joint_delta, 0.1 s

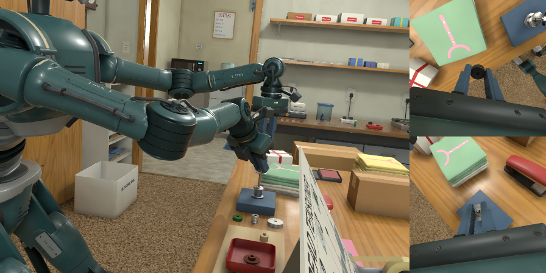R joints 73 7 -81 77 -125 54 28, 574 124 114, 46 48 -75, 72 -70 -1, 13. L joints 78 29 -54 55 -117 107 143, 606 291 169, 0 0 -100, -83 -56 0, 26. Torso joints 332. Base. Camera 409 -873 380, 1 98 -19, 100 1 9

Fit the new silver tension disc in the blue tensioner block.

R479505492503473474509487 L500500500500500500500487 B500500500
